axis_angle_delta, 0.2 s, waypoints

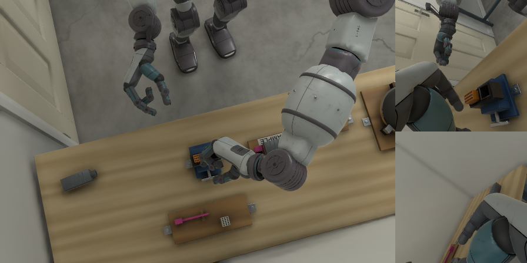R 452 -328 106, 96 26 -5, 26 -97 -3, 14, tips 22 34 153, 23 82 155, 8 54 93. L 679 -262 118, 16 -56 -81, 96 28 0, 19, tips 21 -31 153, 23 -86 155, 9 -54 93. Base. Camera 795 -353 1368, -18 8 -98, 38 93 0

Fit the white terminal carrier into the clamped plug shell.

right position: 0.7 -1.2 0.4; rotation: -0.84 0.11 -0.54 1.3; gripper: 1.4; thumb: 0.0 0.0 0.0; index: 0.0 0.0 0.0; middle: 0.0 0.0 0.0
left position: 0.0 0.0 -0.1; thumb: 0.0 0.0 0.0; index: 0.0 0.1 0.0; middle: 0.0 0.0 0.0
base: 0.0 0.0 0.0
